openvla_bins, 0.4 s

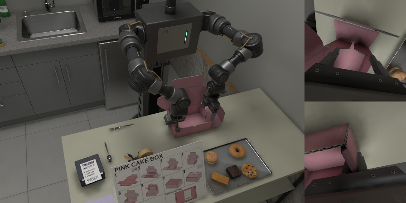R 112 136 1502, -13 46 88, -95 19 -24, 16. L 325 65 1497, -5 70 72, 34 69 -64, 92. Base. Camera 1194, 5 -70 -71

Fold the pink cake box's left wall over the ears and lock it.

128 128 128 127 127 128 0 128 128 128 128 128 128 214 128 128 128
